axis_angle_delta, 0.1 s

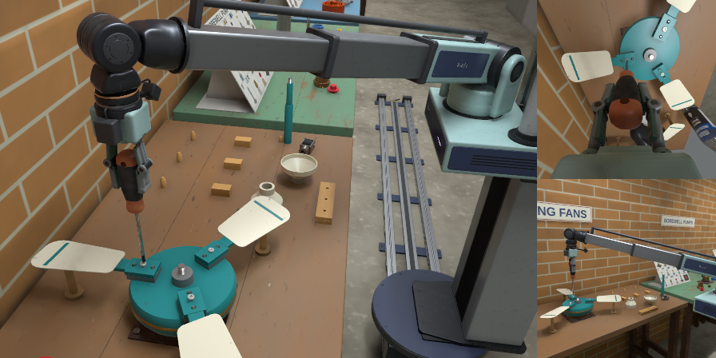R 757 683 1160, 0 0 -100, -99 14 0, 34. Base. Camera 449 1321 1601, 11 -83 -54, -99 -14 2

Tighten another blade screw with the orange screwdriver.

position: 0.2 0.1 0.0; rotation: 0.00 0.00 1.00 35.2; gripper: 2.5
base: 0.0 0.0 0.0
